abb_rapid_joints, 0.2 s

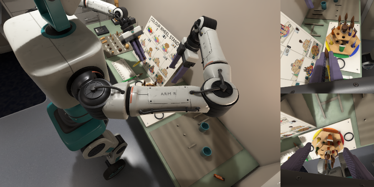R joints 96 44 -90 91 -70 95 88, 452 -194 237, -20 17 -97, -64 -77 0, 90. L joints 83 47 -91 112 -78 47 -27, 431 17 197, 5 -67 -74, -100 -10 2, 10. Torso joints 374. Base. Camera -13 -482 787, 38 44 -82, 77 -63 2
T_ROB_R: MoveAbsJ [96.2,44.1,-90.1,90.8,-70.3,94.8,87.9], vmax, fine, tool0;
T_ROB_R: g_MoveTo 90.2;
T_ROB_L: MoveAbsJ [83.4,46.9,-91.4,111.8,-77.6,46.8,-27.1], vmax, fine, tool0;
T_ROB_L: g_MoveTo 10.3;
Set_torso [373.8];
Set_base [0.0,0.0,0.0];

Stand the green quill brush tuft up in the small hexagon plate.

T_ROB_L: MoveAbsJ [74.3,38.6,-81.0,98.8,-56.3,53.8,-57.8], vmax, fine, tool0;
T_ROB_L: g_MoveTo 0.3;
